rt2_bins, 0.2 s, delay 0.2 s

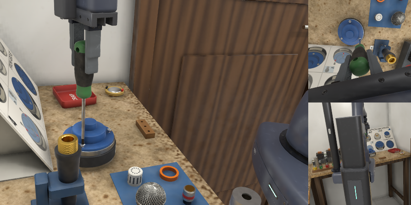R 519 2 222, 0 0 -100, -71 70 0, 33. Camera 401 496 392, -1 -91 -42, -99 -3 11

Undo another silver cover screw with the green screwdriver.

0 128 128 128 128 128 213 201
